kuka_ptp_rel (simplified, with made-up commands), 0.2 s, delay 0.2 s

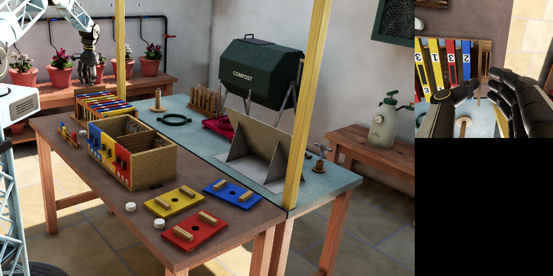R joints -10 64 -6 58 12 53 -52, 953 140 207, 7 9 -99, 60 79 12, 17, tips 0 -21 176, 30 19 178, 0 19 178, -30 19 178. Torso joints 618. Base. Camera -967 -970 832, 90 20 -40, 25 -97 7

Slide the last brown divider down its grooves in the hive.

PTP_REL {A1 0.27, A2 0.40, A3 0.14, A4 0.38, A5 0.01, A6 -0.75, A7 -0.32}
GRIP(17.2)
